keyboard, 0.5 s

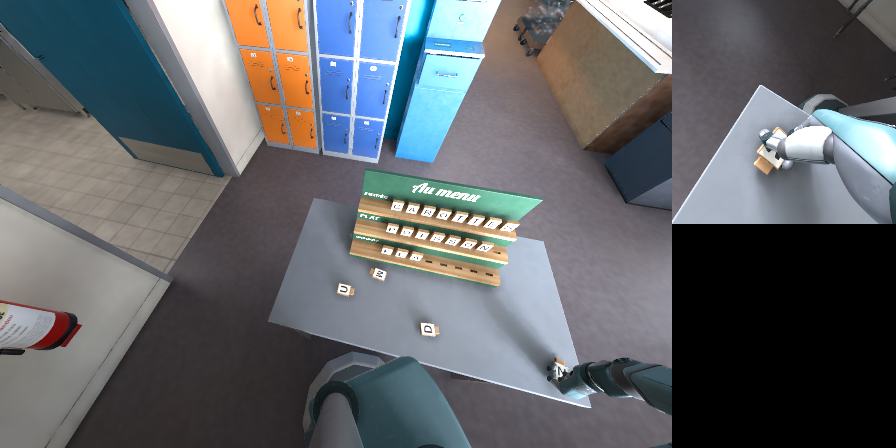R 677 819 0, 27 80 54, -35 60 -72, 0, tips 55 57 112, 20 42 64, 5 43 112. Base. Head 70 58. Camera 828, 0 84 54, 100 0 0

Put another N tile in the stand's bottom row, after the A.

> r23 thumb 1 -2 1 middle 0 -1 -1
